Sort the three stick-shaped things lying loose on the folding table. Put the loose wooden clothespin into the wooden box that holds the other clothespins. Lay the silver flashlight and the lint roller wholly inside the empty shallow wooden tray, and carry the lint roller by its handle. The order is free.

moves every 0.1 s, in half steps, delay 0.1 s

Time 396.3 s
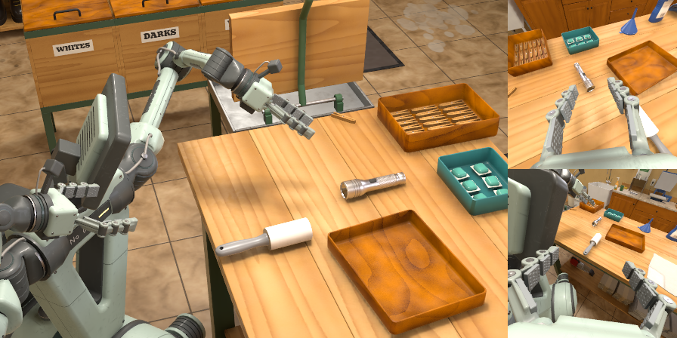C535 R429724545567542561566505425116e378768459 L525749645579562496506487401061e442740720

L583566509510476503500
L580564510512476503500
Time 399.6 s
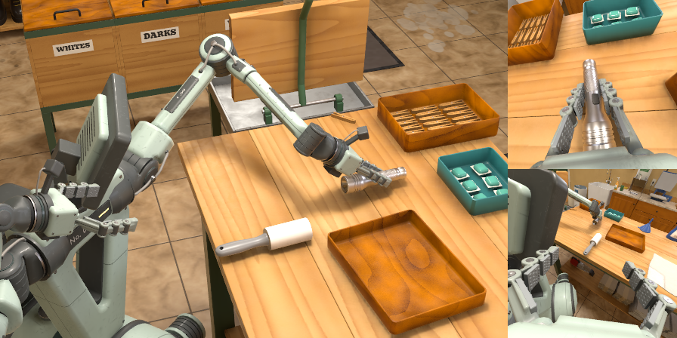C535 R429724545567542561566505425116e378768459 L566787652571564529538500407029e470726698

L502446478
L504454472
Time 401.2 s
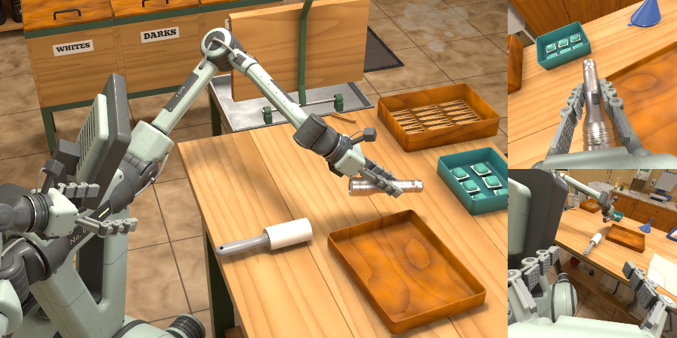C535 R429724545567542561566505425116e378768459 L569773617576565500500500400029e475717685

L508496411498536499500
L507496415498536499500
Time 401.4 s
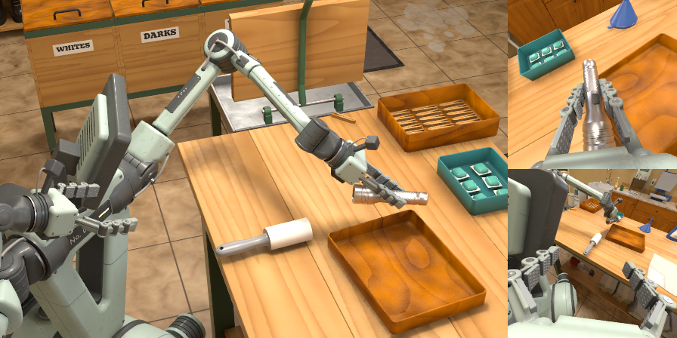C535 R429724545567542561566505425116e378768459 L570773609576565493490501400029e476717683

L508500421498536499500
L506504433498536499500
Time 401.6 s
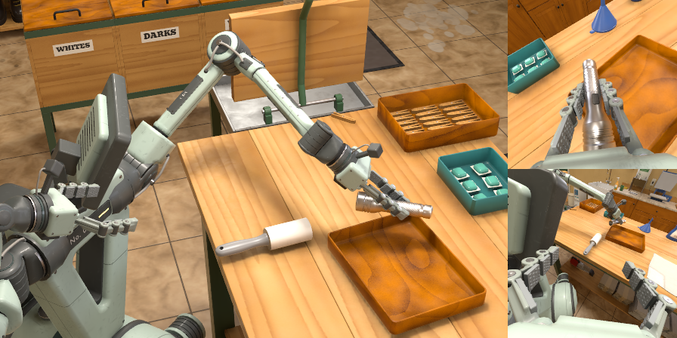C535 R429724545567542561566505425116e378768459 L570772600574565483477500403029e478717680

L504510447500534500500
L503522453500524500500
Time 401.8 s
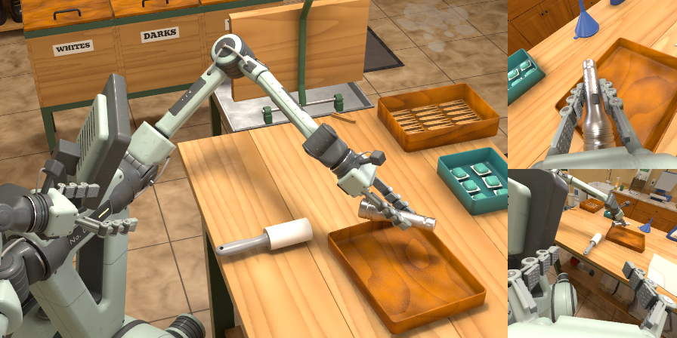C535 R429724545567542561566505425116e378768459 L571773592571565473464500407029e480718678

L505532454498514499500
L504546464
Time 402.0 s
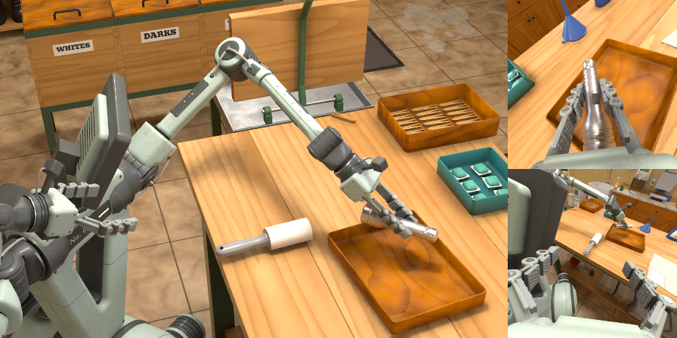C535 R429724546567542561566505425116e378768459 L571775587568565466455500411029e482719677

L502552478
L500548492
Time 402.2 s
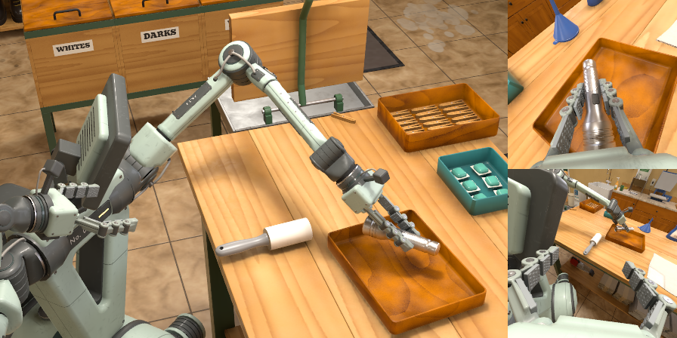C535 R429724545567542561566505425116e378768459 L572782582567565464453500412029e486721672

L499542498
L498532499
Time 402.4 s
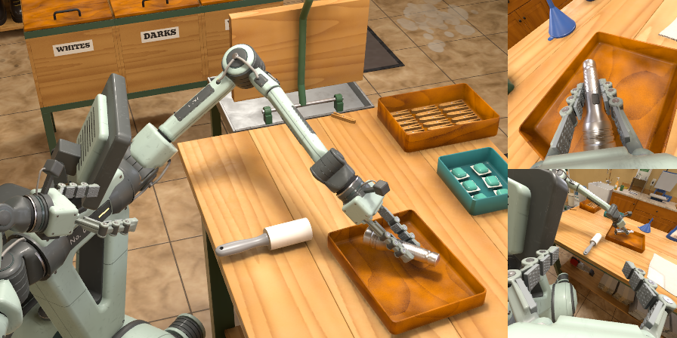C535 R429724545567542561566505425116e378768459 L572786581567564464453500412029e486721672

L498524499502500501518
L499512502
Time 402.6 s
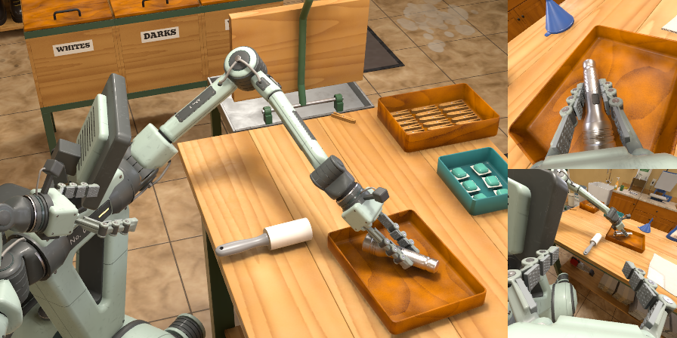C535 R429724545567542561566505425116e378768459 L572790581567564464453500412029e487722671

L499502502500500500500
hold
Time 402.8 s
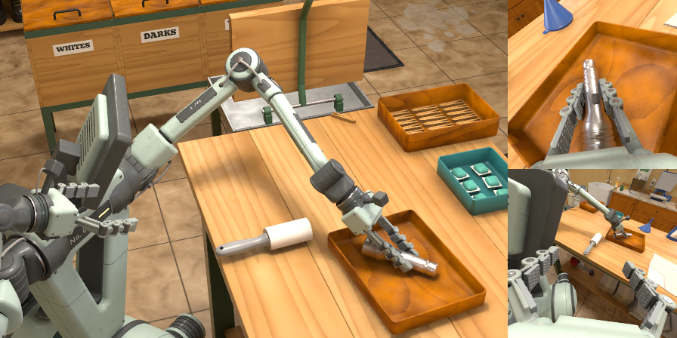C535 R429724545567542561566505425116e378768459 L572791581567565464453500412029e488723671

hold
hold
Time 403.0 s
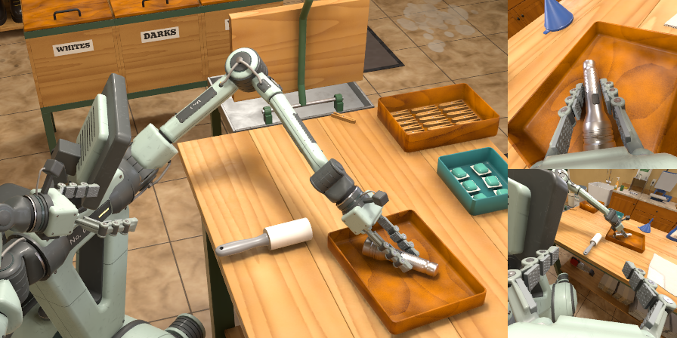C535 R429724545567542561566505425116e378768459 L572791581567564464453500412038e488723671

L500502500
hold
